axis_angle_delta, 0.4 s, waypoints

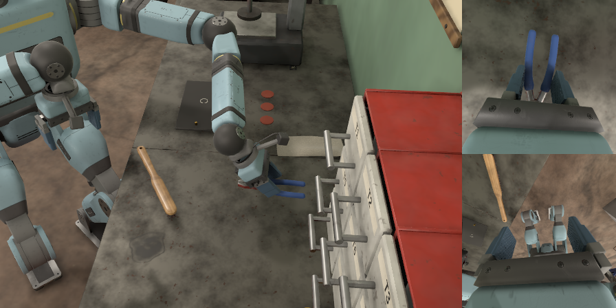R 556 -32 291, 0 0 -100, 0 -100 0, 94. L 813 339 79, 49 42 -76, 66 -75 0, 48. Camera 1359 -278 951, -55 48 -69, 65 76 1

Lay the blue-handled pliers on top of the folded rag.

right position: -0.1 0.0 0.0
left position: -4.8 14.4 0.6; rotation: 0.02 0.05 1.00 3.5; gripper: 3.8
